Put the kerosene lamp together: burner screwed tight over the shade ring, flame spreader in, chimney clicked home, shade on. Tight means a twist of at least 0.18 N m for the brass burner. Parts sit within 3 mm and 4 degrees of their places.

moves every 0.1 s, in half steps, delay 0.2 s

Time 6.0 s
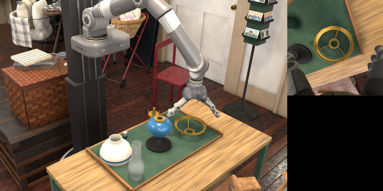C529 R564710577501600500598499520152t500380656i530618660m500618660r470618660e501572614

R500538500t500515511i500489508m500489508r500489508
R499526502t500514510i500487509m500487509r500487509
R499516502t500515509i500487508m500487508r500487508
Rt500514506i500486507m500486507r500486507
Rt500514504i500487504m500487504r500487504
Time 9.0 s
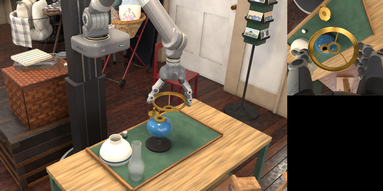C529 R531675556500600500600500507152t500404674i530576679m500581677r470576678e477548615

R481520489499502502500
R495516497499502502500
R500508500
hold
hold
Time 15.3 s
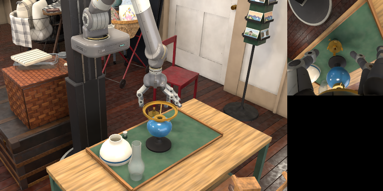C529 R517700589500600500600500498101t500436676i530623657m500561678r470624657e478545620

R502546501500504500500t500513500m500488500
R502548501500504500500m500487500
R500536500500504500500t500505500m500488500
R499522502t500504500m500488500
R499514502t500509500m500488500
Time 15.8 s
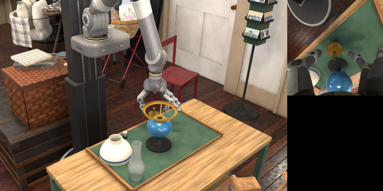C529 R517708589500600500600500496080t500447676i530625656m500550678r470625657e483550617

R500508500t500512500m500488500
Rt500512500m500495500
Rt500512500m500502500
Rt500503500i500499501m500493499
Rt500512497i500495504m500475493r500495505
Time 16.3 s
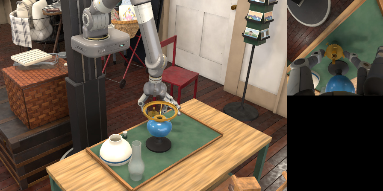C529 R517711590500600500600500495054t500457676i530625657m500535678r470625657e484553615

Rt500520494i500493506m500459485r500493506
Rt500525492i500493506m500458483r500493506
Rt500527492i500492506m500458483r500492506
R498494499i500492506r500492506
R498472499i500492506r500492506
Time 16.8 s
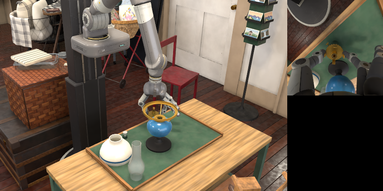C529 R517712590500600500600500495050t500460676i530619662m500533678r470619662e484553615

R500446500500498500500i500492505r500492505
R499418502500486500500i500492505r500492505
R500398500500470500500i500493504r500492505
R498392499499450502500i500493504r500492504
R501394496499432502500
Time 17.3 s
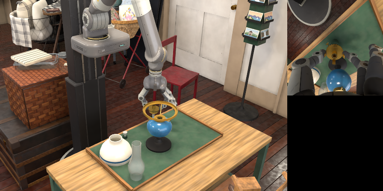C529 R517701590501600500600499500050t500460676i530607671m500534678r470607670e479545620

R502396487502424501500
R503400475502422501500i500497501r500495502
R504406459502422501500
R508412444502424501500i500497501
R512428428502424501500i500496501
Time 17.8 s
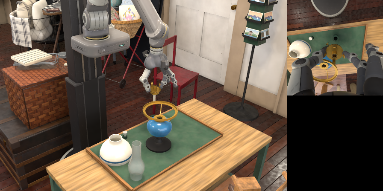C529 R517672587500600499582500558050t500460676i530599675m500534678r470598675e461532629

R512448413502422501500
R513478402500422500500
R512508400500424500500
R510542416500424500500
R509562435498426499500
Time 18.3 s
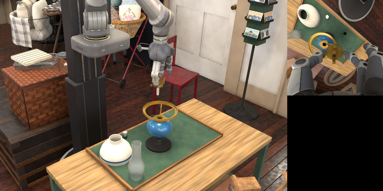C529 R520655566500600500521500598050t500460676i530594676m500534678r470595676e456535622

R504554463498442499500
R504536488498456499500
R501524498498462499500
R500526500498464499500e480522473
R501524498498470499500e460534460
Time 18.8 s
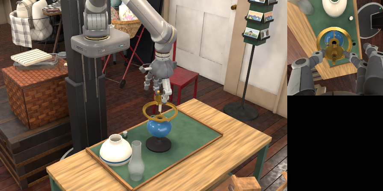C529 R522667552500600501461499592050t500460676i530594676m500534678r470595676e456547606

R498518499500478500500e452540457
R498508499500488500500e468528470
hold
hold
hold
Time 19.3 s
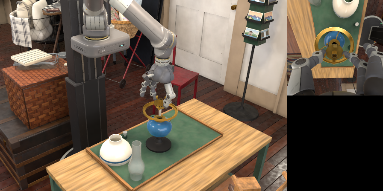C529 R521672551500600500440500580050t500460676i530594676m500534678r470595676e448555597

R500528500
R500554500
R502560501
R502548501
R499534502
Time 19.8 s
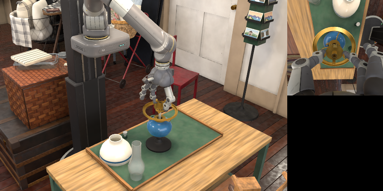C529 R522678551500600500440500580050t500460676i530594676m500534678r470595676e449558595

R499520502498508499500
R500508500498544499500
R502506501500582500500
R503506500500600500500
R503504500500604500500e517492510
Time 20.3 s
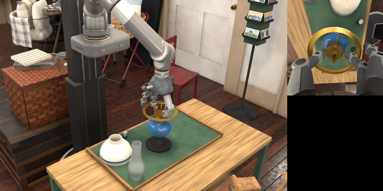C529 R522686551500600500452500588050t500460676i530594676m500533677r470595676e451561593

R503504500500604500500
R504506498500602500500
R504506498500604500500
R502504497500608500500
R502504497500608500500
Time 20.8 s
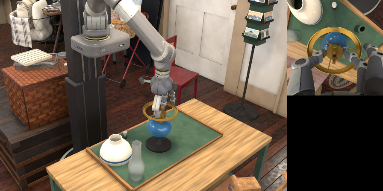C529 R522686551500600500544500590050t500460676i530594676m500534677r470595676e457558596

R502506497500608500500
R501506496500610500500
R501504496499608502500
R501504496499608502500
R499504494500608500500
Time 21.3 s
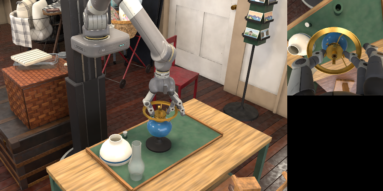C529 R522686551501600500600499508050t500460676i530594676m500534677r470595676e464555601

R498504496500608500500
R498504496500610500500
R497504498500610500500e526498516
R497504498500608500500
R497504498500608500500
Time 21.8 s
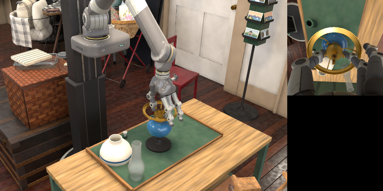C529 R522686551500600500558500419050t500460676i530594676m500533677r470595676e472553607

R496504499500608500500
R497504500500608500500
R497504500502610501500
R497504500502610501500
R499504502500608500500
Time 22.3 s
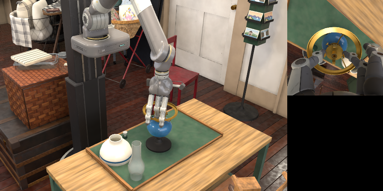C529 R522687551501600500461500408050t500460676i530594676m500533677r470595676e480552613

R499504502500608500500
R499504502500608500500e532508520
R500504503500608500500
R500504503500610500500
R500504503500610500500
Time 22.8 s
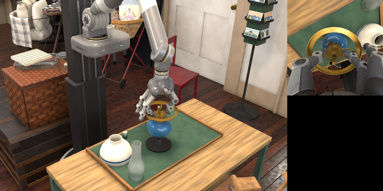C529 R521687551500600500401500486050t500460676i530594676m500533677r470595676e489553619

R503504502500608500500
R503504502500608500500
R503504502501608498500e534520521
R504504501500576500500
R503504500500532500500
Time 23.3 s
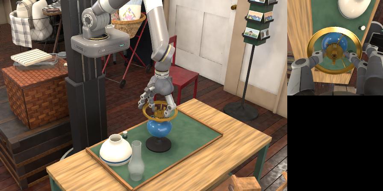C529 R522687551500600500437500578050t500460676i530594676m500533677r470595676e500557627

hold
hold
R501502498t500518496m500472492
R502500497t500504499m500493499
R502498497500498500500t500499500m500501500
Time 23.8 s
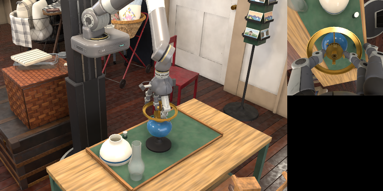C529 R522687552500600500468500595050t500460676i530594676m500533677r470595676e503559629

R502496497500494500500t500497500m500501500
R501494498498490499500t500496500m500502500
R500494500498482499500t500494500i500504498m500505500r500504498
R498496499500448500500i500515493m500507499r500515492
R498500499500412500500t500497500i500522488m500507499r500520488
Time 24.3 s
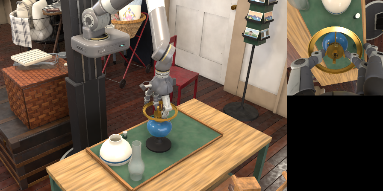C529 R522686551500600500462500592058t500457676i530594676m500538678r470595676e502559628

R498500499500396500500i500519488m500503500r500519488
R500500500500392500500i500515489r500516489
R500498500500392500500i500510492e459484471
R500500500500394500500r500506495
R498500499500394500500i500504497
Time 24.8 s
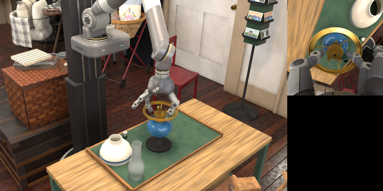C529 R522686551500600500405500530067t500454676i530619661m500544678r470621660e495555623

R500500500502394501500
R502500501503394500500r500504497
R500500500501394498500
R498500499500394500500r500503497
R500500500500392500500r500501499
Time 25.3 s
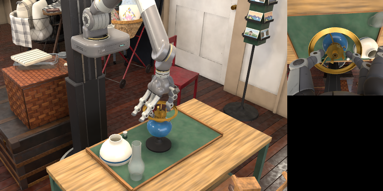C529 R522686551500600500425500434067t500454676i530625657m500544678r470623659e485553616

R503500500500394500500
R500500500500394500500
R500498500501394498500
R500498500501394498500
R500500500500394500500e464506475
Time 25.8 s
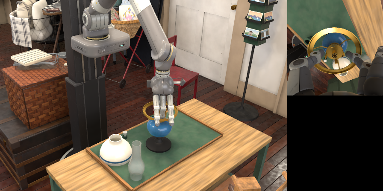C529 R522686551500600500518500402067t500454676i530625657m500544678r470625657e477552611

R499502502500394500500
R499500502502394501500
R500500500502394501500
R500500500500394500500
R500500500500394500500
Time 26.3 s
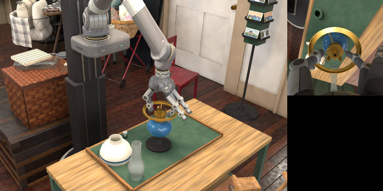C529 R522686551500600500594500465067t500454676i530625657m500544678r470625657e468553604

R499500502500394500500
R500502500500394500500
R500502500500392500500
R500500500500394500500
R499502502500396500500
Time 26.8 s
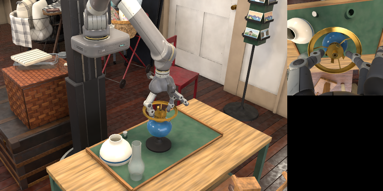C529 R522686551500600500578500562067t500454676i530625657m500544678r470625657e461556599

R500504500500398500500
R500504500500398500500e475518480
R500504500500402500500e470522476
R498502499500434500500
R500500500500474500500
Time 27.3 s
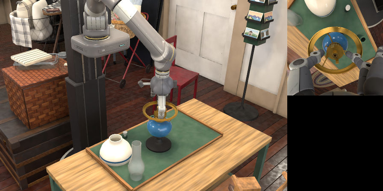C529 R522686551500600500490500599067t500454676i530625657m500544678r470625657e454560594

hold
hold
Rt500502500m500498500
R498500499t500511500m500489500
Rt500512500m500488500
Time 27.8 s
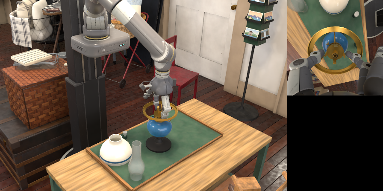C529 R522686551500600500470500595067t500454676i530625657m500544678r470625657e451562592

Rt500512500m500488500
Rt500503499i500499501m500493498r500499501
Rt500512496i500496503m500478493r500493506
Rt500522493i500492506m500463486
Rt500525492i500492506m500461485r500493506
R500498500500504500500t500527492i500492506m500459485r500492506
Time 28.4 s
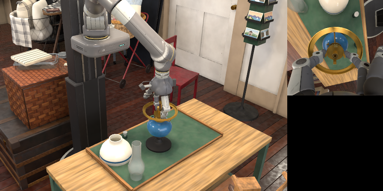C529 R522687551500600500470500595052t500461676i530623658m500537678r470623658e451562592

R500500500500534500500i500492506r500492506
R500500500500574500500i500492505r500492506
R500502500500596500500i500492505r500492505e515492510
R500502500500602500500i500492505r500492505
R500502500500604500500i500492505
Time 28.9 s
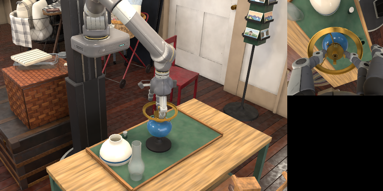C529 R522687551500600500497500600050t500462675i530611667m500536678r470612667e453561594

R500502500500604500500i500492505r500494503
R500502500500604500500i500492504r500495503
R500502500500604500500
R501502498500604500500r500496502
R501502498500604500500i500497501r500498501
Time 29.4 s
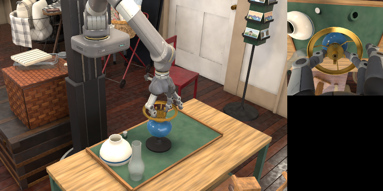C529 R522687551500600500582500557050t500462675i530599674m500536677r470602673e459557598

R501502498500604500500e524492515
R501502498500602500500r500499500
R501502498500602500500
R501502498500604500500
R501502498500604500500r500497501
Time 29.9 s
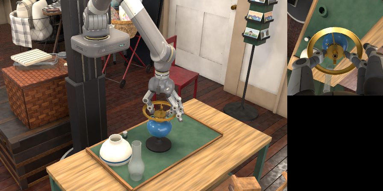C529 R522687551500600500592500462050t500462675i530594676m500536677r470598675e466555602

R501502498500604500500
R501502498500604500500
R500502497500604500500e527498517
R500502497500602500500
R498502499500602500500
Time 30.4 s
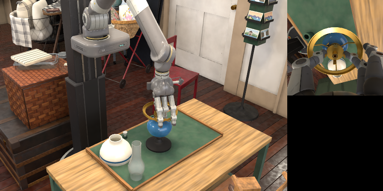C529 R522687551500600500517500402050t500462675i530594676m500535677r470595676e474553608

R498502499500604500500
R500504500502604501500
R500504500502604501500
R498506499500604500500e529506518
R498506499499604502500
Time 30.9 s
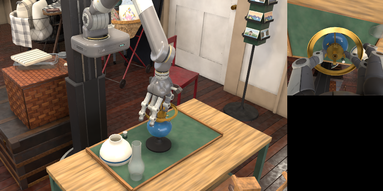C529 R522687551500600500427500432050t500462675i530594676m500535677r470595676e483553614

R500508500500602500500
R500508500500602500500
R500508500500604500500
R500510500502604501500
R500508500502604501500e532516517
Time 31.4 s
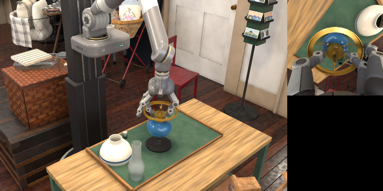C529 R522687551500600500403500524050t500462675i530594676m500536677r470595676e492554620

R500508500500604500500
R499510502500602500500
R499508502500584500500e540526526
R500508500500558500500e544532528
R500508500500538500500e542532527
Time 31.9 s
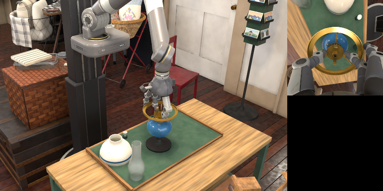C529 R522687551500600500468500595050t500462675i530594676m500536677r470595676e501558626

R500508500500528500500e535530523
R500508500500518500500
hold
R501500498500500500500
hold
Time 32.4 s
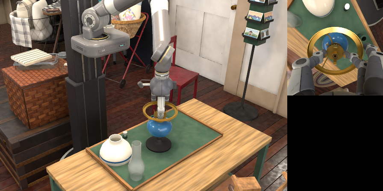C529 R522687551501600500503500600050t500462675i530594676m500536677r470595676e510565633

hold
R498502499
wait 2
R498504499
R497506500e509510504
R497508500500502500500e516516509
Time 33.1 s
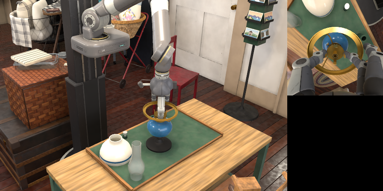C529 R522687551501600500503500600050t500463675i530594676m500536678r470595676e510565633

R497510500499506502500e516518509
R497510500500506503500e514516508
R497510500502508501500e514518508
Re513514506
hold
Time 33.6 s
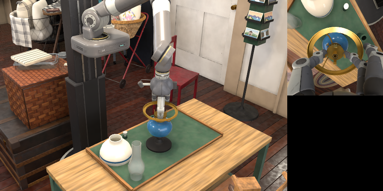C529 R522687551500600500506500600050t500463675i530594676m500536678r470595676e512567635

hold
hold
R497504500t500518496m500472492
R497500500t500504499m500493499e507508507
R497500500t500499500m500501500e511514508
R499500502502500501500t500498500m500502500e510512507
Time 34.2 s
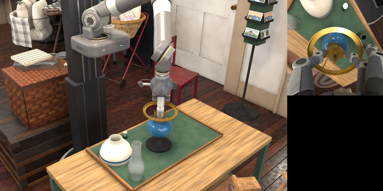C529 R522687551500600500508500600050t500462675i530594676m500536678r470595676e514568636

R499498502t500497500m500503500e509512504
R497492500t500496500i500504498m500504500r500504498e510510507
R497462500501498498500t500495500i500515492r500516492e504496515
R495434504503494500500i500517491r500517491
R474430509502486501500t500498500i500516490r500516490
